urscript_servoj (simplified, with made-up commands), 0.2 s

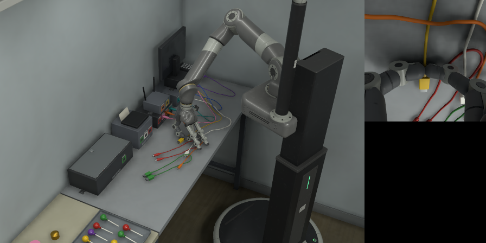R joints 18 77 49 114 -99 47 -112, 434 236 5, -9 12 -99, -99 -14 7, 0, tips 0 -13 158, 30 120 162, 0 9 160, -30 120 161. Torso joints 898. Base. Camera -971 1521 1523, 60 -54 -60, -66 -75 1
servoj([0.3066, 1.3412, 0.8544, 1.9875, -1.7268, 0.8171, -1.9588])
rq_move(255)
set_thumb([0.000, -0.013, 0.158])
set_index([0.030, 0.120, 0.162])
set_middle([0.000, 0.009, 0.160])
set_ring([-0.030, 0.120, 0.161])
set_torso([0.898])
set_base([0.000, 0.000, 0.0000])

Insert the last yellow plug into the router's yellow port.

servoj([0.3148, 1.3176, 0.8697, 2.0030, -1.7056, 0.8252, -1.9693])
set_thumb([0.000, -0.011, 0.156])
set_index([0.030, 0.115, 0.165])
set_middle([0.000, 0.005, 0.158])
set_ring([-0.030, 0.112, 0.167])
